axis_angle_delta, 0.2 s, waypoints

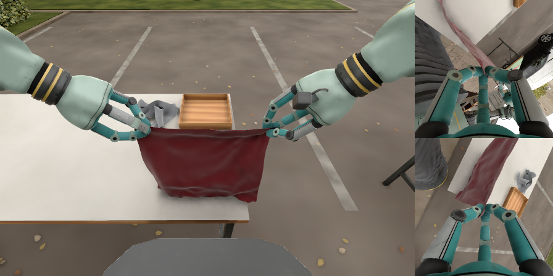R 407 -136 1124, 22 50 -83, 97 0 26, 0, tips 0 -7 148, 7 6 149, -5 6 148. L 407 134 1123, 20 -64 -74, 97 0 26, 0, tips 0 10 145, 7 -5 144, -4 -4 144. Base. Head 0 45. Camera 106 1 1397, 71 0 -71, 0 -100 0

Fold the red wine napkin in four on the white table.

right position: 1.6 0.0 -1.1; rotation: -0.50 0.86 0.09 0.1; gripper: 0.7; thumb: 0.0 1.5 -0.8; index: -1.8 -1.2 -1.2; middle: 1.6 -1.4 -1.2
left position: 1.6 0.0 -1.0; rotation: 0.33 0.82 -0.47 0.1; gripper: 0.0; thumb: 0.0 -0.7 -0.4; index: -0.9 0.6 -0.6; middle: 0.8 0.6 -0.6
base: 0.0 0.0 0.0
head: 0.1 0.0
